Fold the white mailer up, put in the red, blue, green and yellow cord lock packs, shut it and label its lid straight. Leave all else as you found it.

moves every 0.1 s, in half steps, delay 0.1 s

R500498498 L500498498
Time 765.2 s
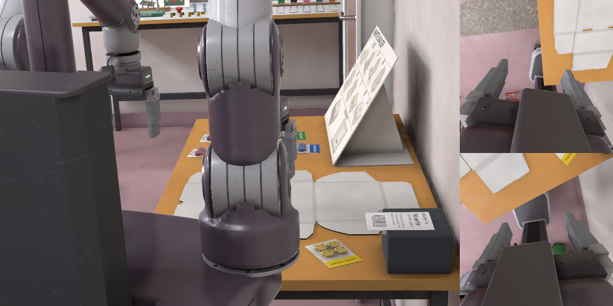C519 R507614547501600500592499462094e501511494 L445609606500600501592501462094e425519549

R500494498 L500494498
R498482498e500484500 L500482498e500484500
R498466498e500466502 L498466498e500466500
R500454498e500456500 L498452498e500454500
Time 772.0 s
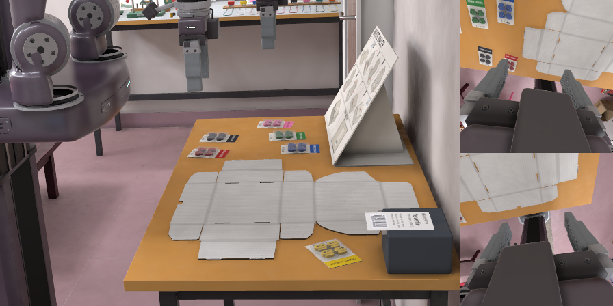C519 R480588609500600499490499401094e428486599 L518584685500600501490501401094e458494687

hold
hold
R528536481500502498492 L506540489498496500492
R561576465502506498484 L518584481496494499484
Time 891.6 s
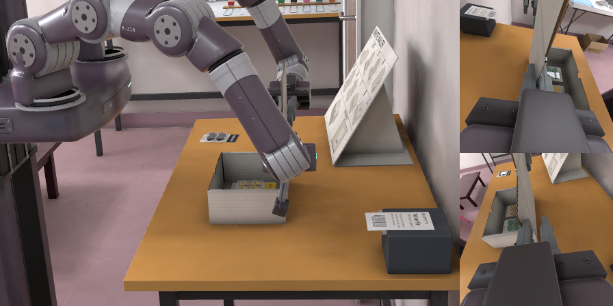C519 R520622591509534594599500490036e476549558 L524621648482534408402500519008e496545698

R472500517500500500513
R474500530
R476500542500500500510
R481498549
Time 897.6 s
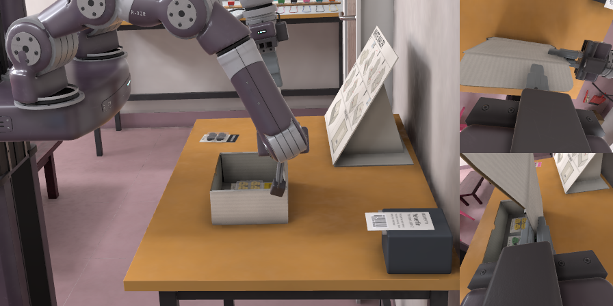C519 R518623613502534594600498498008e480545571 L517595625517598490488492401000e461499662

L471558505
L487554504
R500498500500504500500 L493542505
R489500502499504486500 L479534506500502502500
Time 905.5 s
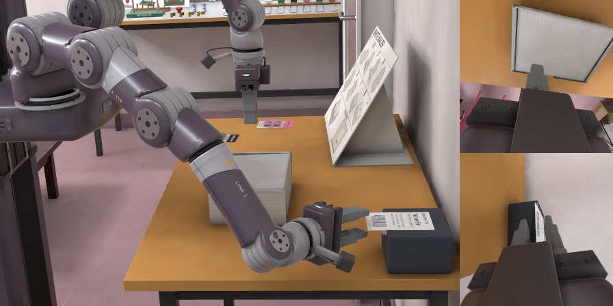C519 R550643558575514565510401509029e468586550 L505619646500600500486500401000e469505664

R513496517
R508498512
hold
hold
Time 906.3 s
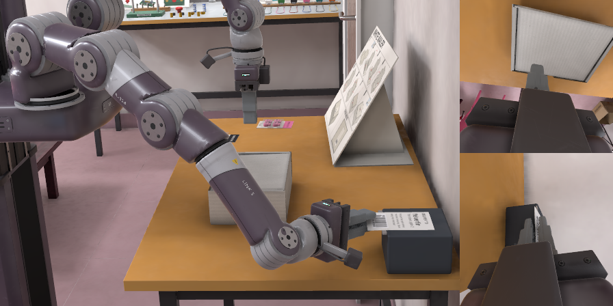C519 R553643561575514565510401509002e469587552 L505619646500600500486500401000e469505664

hold
R498494502
R498488502
R496482501
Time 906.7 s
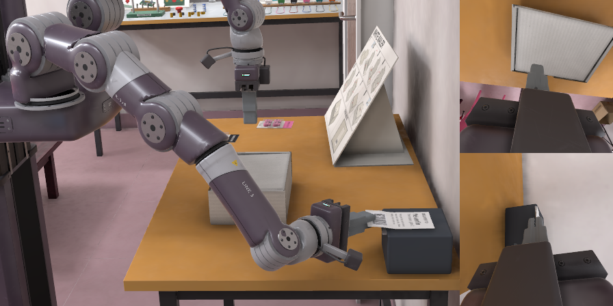C519 R553642561575512565510401507001e469587552 L505619646500600500486500401000e469505664

R491476502
R487466502
R479460504
R466456506
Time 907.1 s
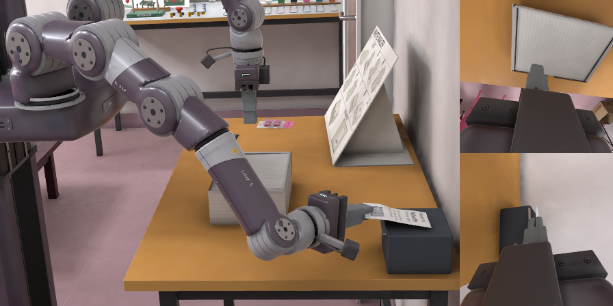C519 R552637561575513565510401509000e470576551 L505619646500600500486500401000e469505664

R460456507
R470470507
hold
hold
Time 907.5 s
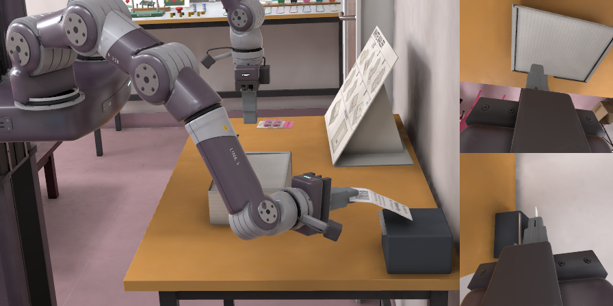C519 R545630562575514564510401509000e469567550 L505619646500600500486500401000e469506664

hold
hold
R498496502
R474494518
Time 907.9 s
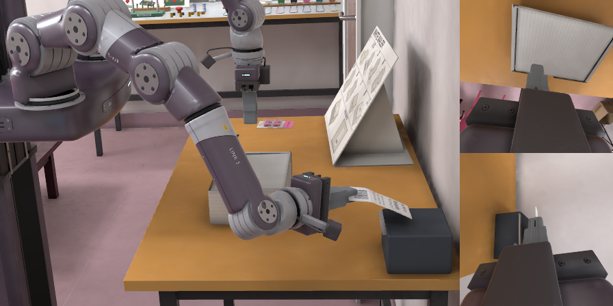C519 R545630562575514565510401509000e469567550 L505619646500600500486500401000e469505664

R435492545498502502500
R404488568
R392488578497502504500
R392488578
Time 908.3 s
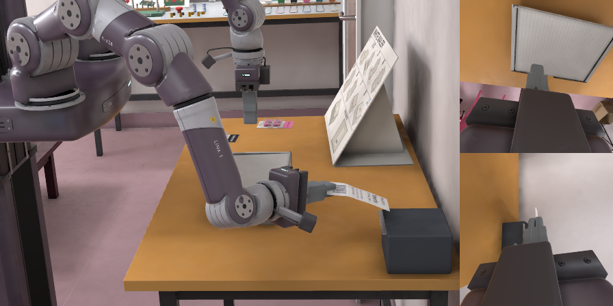C519 R531629572576515563511401510000e465555552 L505619646500600500486500401000e469505664

R396490576498500502500
R403492582
R414496592500498502500
R425498606
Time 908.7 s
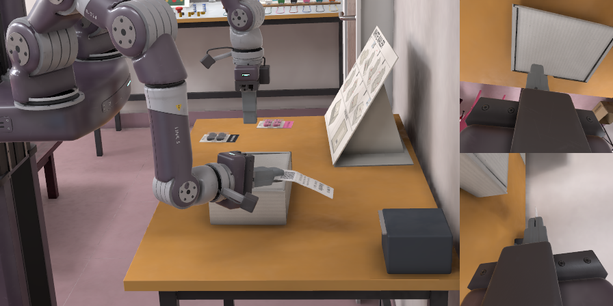C519 R510627588577517561513401511000e461548557 L505619646500600500486500401000e469506664

R437502619
R446506624
R453508621
R457512612
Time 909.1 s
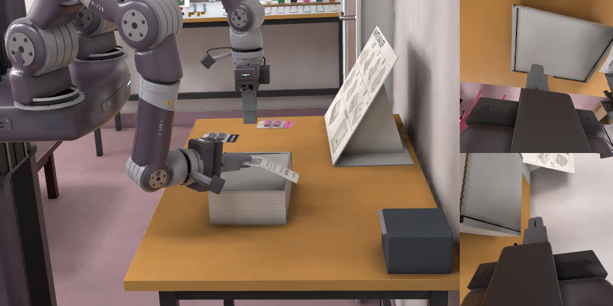C519 R498628613577518562514402511000e465550575 L505619646500600500486500401000e469506664

R462518597e527536617
R470522572e517536595 Le502502500
R482520541
R490512519500500498500
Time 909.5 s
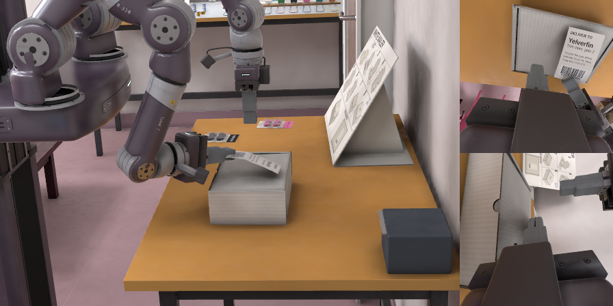C519 R492631629577518562514402511000e469556592 L505619647500600500486500401000e469506664

hold
hold
hold
hold
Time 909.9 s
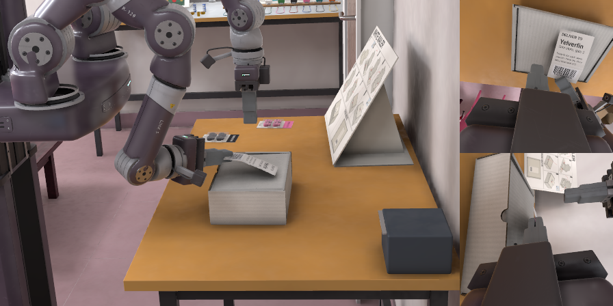C519 R491633632577517562513401511000e469558596 L505619647500600500486500401000e469506664

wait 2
R500500500
hold
R500500500
hold
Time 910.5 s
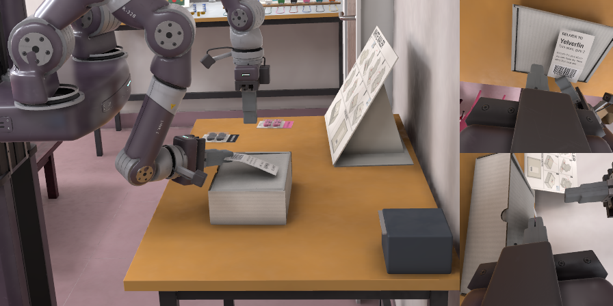C519 R491633631577517562513401511000e469558596 L505619647500600500486500401000e469506664

hold
R494504499500498500500 L519518473
R491512496500496500500 L541538445
R492516497 L541554430
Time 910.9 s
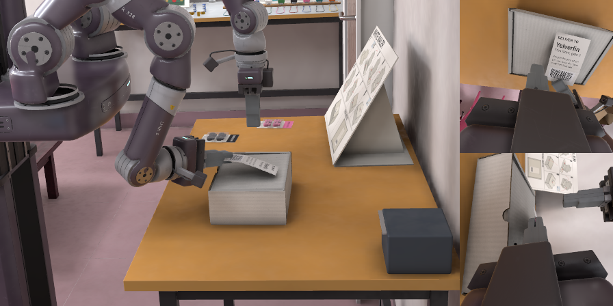C519 R491635631576517563513401511000e469560594 L509623641500600500486500401000e473511660

R496516499 L531560432
R494512501 L515560442
R493510503 L502554456
R496508501 L497540471
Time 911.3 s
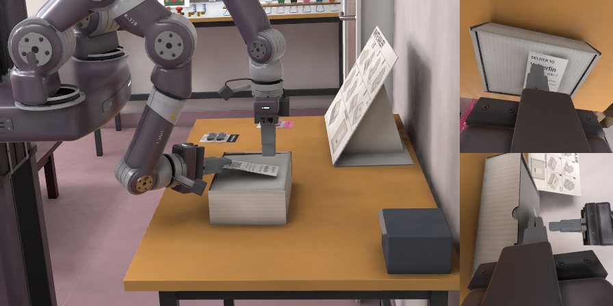C519 R490638631576517563513401511000e469563594 L514635628499600501486501401000e478524651

R498506502 L497526483
L498516491
L498512498
L498512502
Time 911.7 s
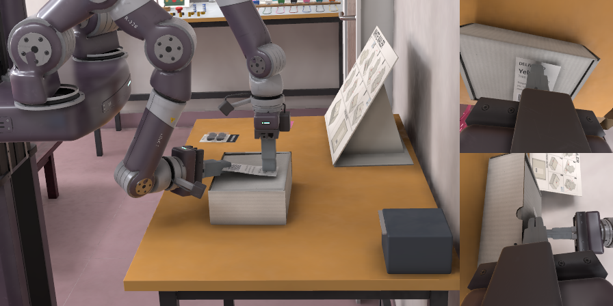C519 R490639631576517563513401511000e468564594 L513640626500600500486500401000e479528649

L498512502
L498514502
L498516502
hold
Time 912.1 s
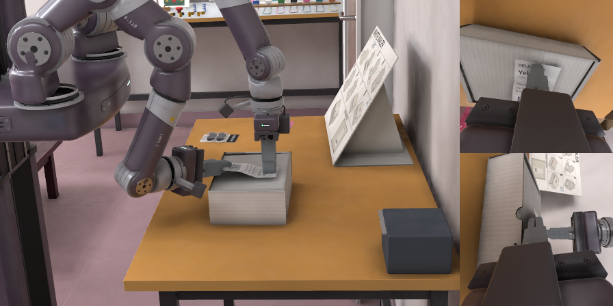C519 R490639631576517563513401510000e469564594 L513641626501600499486500401000e479529649

R496500501498500500514
hold
R498500500
hold
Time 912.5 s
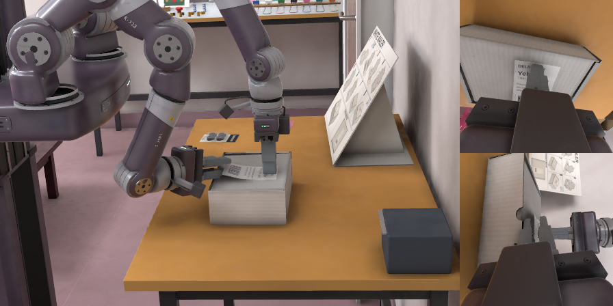C519 R490639631576517563513401511013e468564594 L514641626501600500486500401000e479529649

R498500500500498502505
R493496495
R486496487500498502503
R475496479500490500500
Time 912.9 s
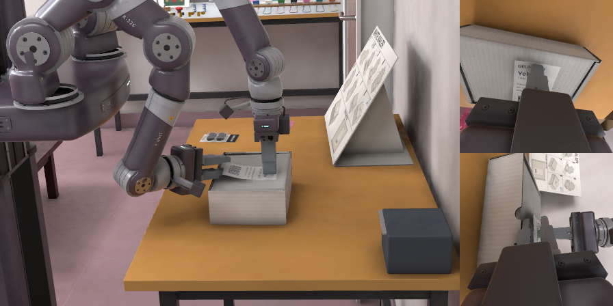C519 R488638630575517564513402511020e468563591 L514641626501600500486500401000e479529649

R469494472500478500500
R464490465500468500500
R467482457498464500500
R490470431498476502500
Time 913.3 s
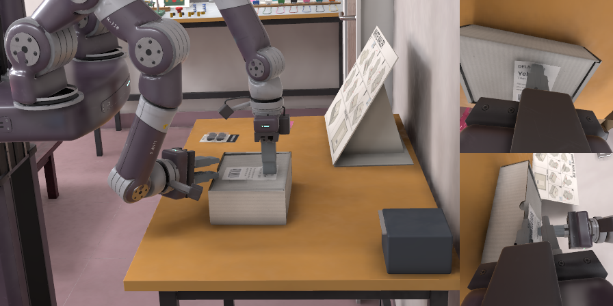C519 R482636623562517577510401513020e464560570 L514641626501600500486500401000e479529649

R518460404495490503523
R530458392493496505500
R533458390491498506540
R529462398488500508536
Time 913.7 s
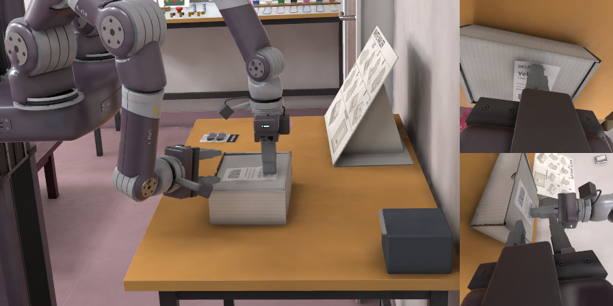C519 R485629605558521579512402517057e457549556 L514641626501600500486500401000e479529649

R525468411488500508534
R518478436491500506500
R512486459495500505500
R506492481
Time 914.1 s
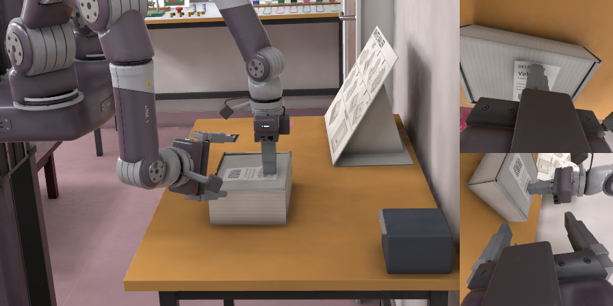C519 R490623587556530577518405524094e451537549 L514641626501600500486500401000e479529649

hold
hold
hold
R500500500 L498504502
L493496503
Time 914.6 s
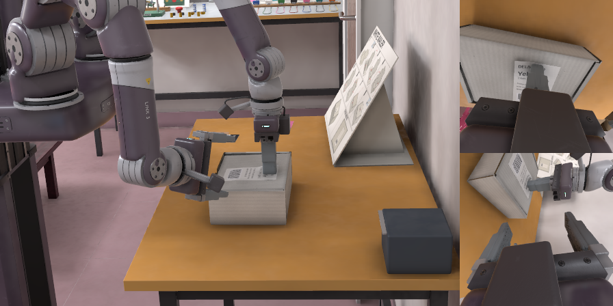C519 R490623586556531577518405525094e451537549 L514641626501600500486500401000e479529649

L479486504
L462478507
L453490510
L456506508
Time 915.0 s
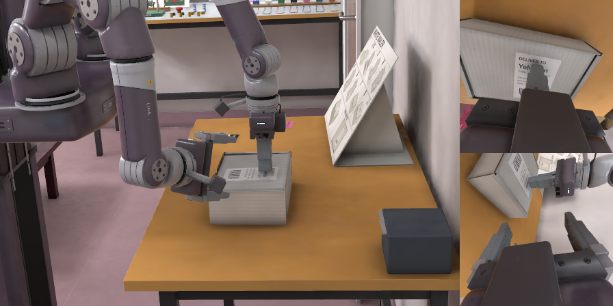C519 R490623586556531577518405524094e451536549 L509639626500600500486500401000e476524649

L473512505
L489512504
L498510502
L500508502
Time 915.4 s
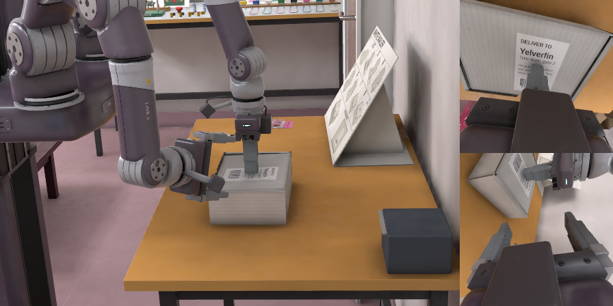C519 R490623586556531577518405524094e451537549 L504641627500600500486500401000e475525648

L500510502
hold
L498502502
L495492503
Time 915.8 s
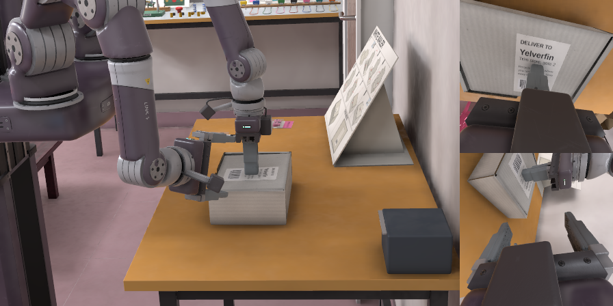C519 R490623586556530577518405525094e451537549 L504641627501600500486500401000e475525648

L481482505
L462478507
L454490508
L456506508
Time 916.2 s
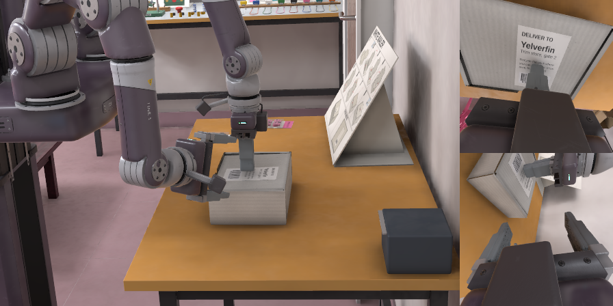C519 R490623586556531577518405524094e451537549 L499639628500600500486500401000e472521648

L475514505
L491514502
L498512502
L497510504
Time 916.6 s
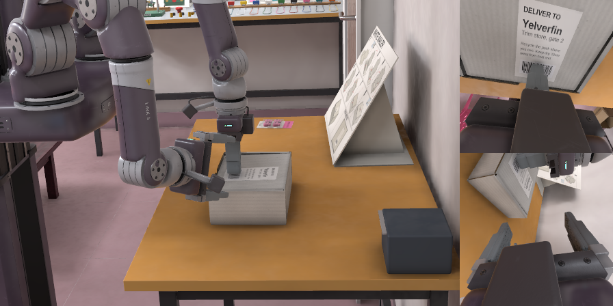C519 R490623586556531577518405524094e451537549 L495642628500600500486500401000e472522647

L497510504
hold
L497502504502500500500
L499486504502500500540
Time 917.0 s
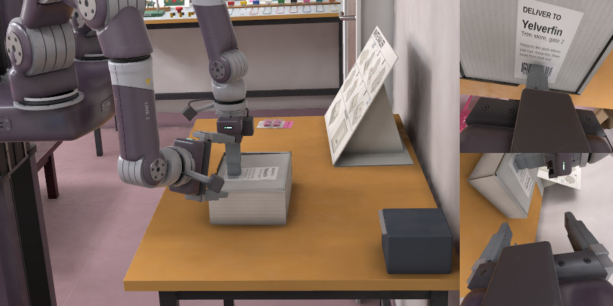C519 R490623586556530577518405525094e451537549 L495642628501600500486500401000e472522647

L506446511500500502540
L515406519500500502540
L520394526500500500540
L523406529500500500540
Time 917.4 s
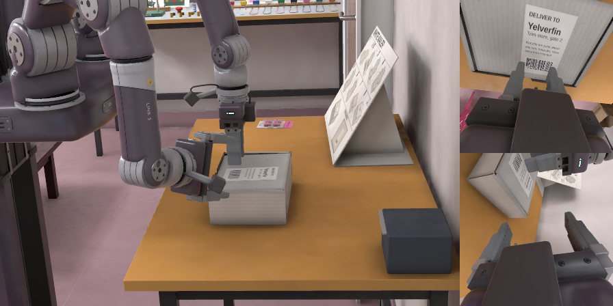C519 R490623586556530577518405524094e451537549 L496632630500600500486500401040e469514651

R500498502 L522434522500500500525
L516460515
L506482509
L501494504
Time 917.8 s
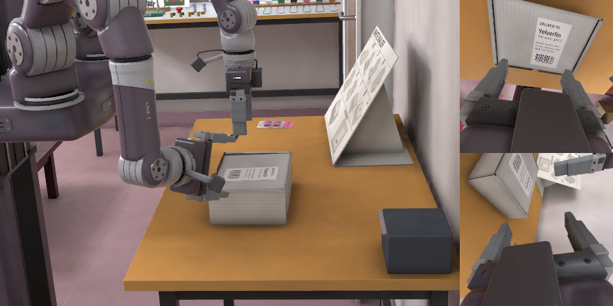C519 R490623586556531577518405524094e451537549 L501617635501600500486500401094e465505659

hold
hold
L497498504
hold
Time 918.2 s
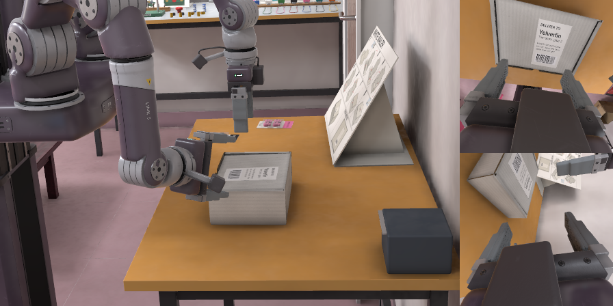C519 R490623586556531577518405524094e451536549 L501616635500600500486500401094e465505659

hold
hold
hold
hold
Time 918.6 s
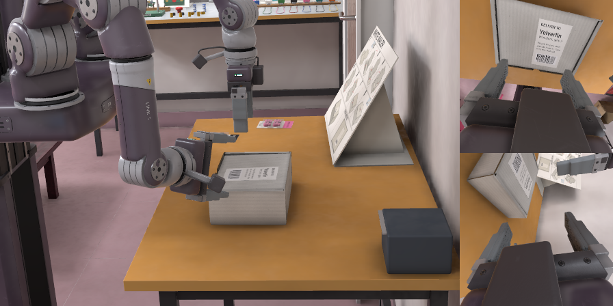C519 R490623586556531577518405525094e451536549 L501616635500600500486500401094e465505659

hold
hold
hold
hold
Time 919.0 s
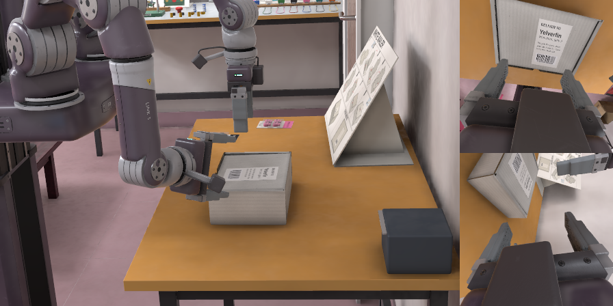C519 R490623586556531577518405525094e451537549 L501616635500600500486500401094e465505659

done
